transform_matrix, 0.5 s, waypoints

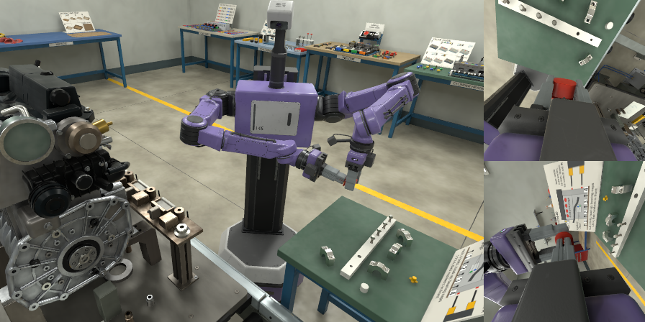R 483 214 271, 50 85 -16, -8 -13 -99, 3. L 499 245 267, 0 0 -100, 87 -50 0, 41. Base. Camera 1385 -78 823, -87 -4 -49, -6 100 3
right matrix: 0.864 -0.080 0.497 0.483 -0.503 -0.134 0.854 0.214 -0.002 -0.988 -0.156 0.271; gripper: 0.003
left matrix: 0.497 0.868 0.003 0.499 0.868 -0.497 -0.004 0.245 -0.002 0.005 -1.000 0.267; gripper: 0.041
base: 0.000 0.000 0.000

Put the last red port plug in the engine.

right matrix: 0.863 -0.079 0.499 0.483 -0.505 -0.134 0.853 0.213 0.000 -0.988 -0.156 0.271; gripper: 0.000
left matrix: 0.497 0.868 0.003 0.499 0.868 -0.497 -0.004 0.245 -0.002 0.004 -1.000 0.267; gripper: 0.062
